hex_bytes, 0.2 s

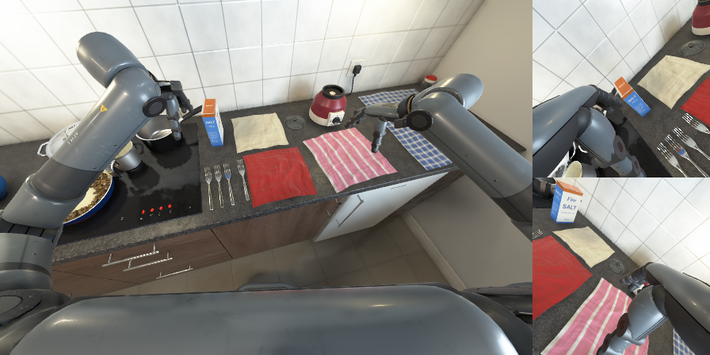R 303 392 435, -4 100 4, -39 -6 92, 96, tips 17 -13 122, 29 106 123, 6 107 125, -18 107 121. L -243 335 433, 0 100 0, 3 0 -100, 96, tips 17 13 122, 29 -106 123, 6 -107 125, -18 -107 121. Base. Head -2 55. Camera 1521, 0 82 57, 100 0 0

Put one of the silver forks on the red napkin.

81C7A38578737E6767000800800800800800800800800800800800800800800800800800800000800800800800800800800800800800800800800800800800800
